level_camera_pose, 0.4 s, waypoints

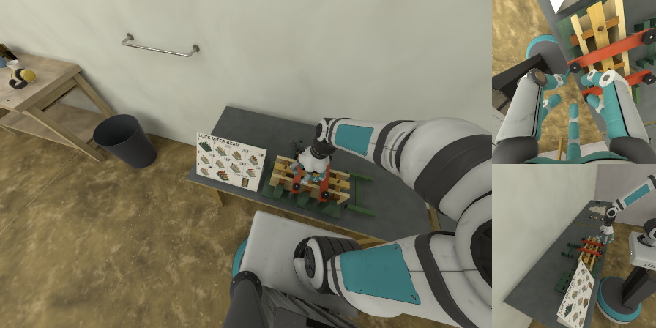R 242 606 310, 0 100 -1, 100 0 -9, 48, tips 0 -32 147, 31 -10 147, 19 26 147, -19 25 147, -30 -10 146. Base. Camera 949, 0 86 50, 100 0 0
R561651328500600499600500491048t500500500i500500500m500500500r500500500l500500500 B500500500

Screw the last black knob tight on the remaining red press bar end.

done
